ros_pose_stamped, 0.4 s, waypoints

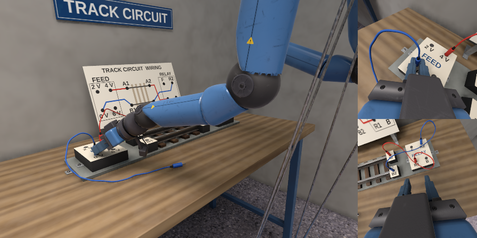R 450 -269 210, 64 -8 -76, -13 -99 0, 38. L 580 354 73, 73 42 -54, 49 -87 0, 12. Base. Camera -101 608 342, 72 -65 -26, -68 -74 -4
right_pose: {position: {x: 0.4502, y: -0.2686, z: 0.2100}, orientation: {x: 0.937, y: -0.063, z: 0.343, w: 0.022}}
right_gripper: {position: 0.0384}
left_pose: {position: {x: 0.5796, y: 0.3543, z: 0.0727}, orientation: {x: -0.847, y: -0.223, z: -0.466, w: 0.123}}
left_gripper: {position: 0.0120}
base: {forward: 0.0000, left: 0.0000, turn_left: 0.000}

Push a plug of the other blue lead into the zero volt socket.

right_pose: {position: {x: 0.4527, y: -0.2676, z: 0.2092}, orientation: {x: 0.937, y: -0.063, z: 0.342, w: 0.023}}
left_pose: {position: {x: 0.5797, y: 0.3543, z: 0.0568}, orientation: {x: -0.853, y: -0.227, z: -0.454, w: 0.119}}
left_gripper: {position: 0.0000}
base: {forward: 0.0002, left: 0.0000, turn_left: 0.000}
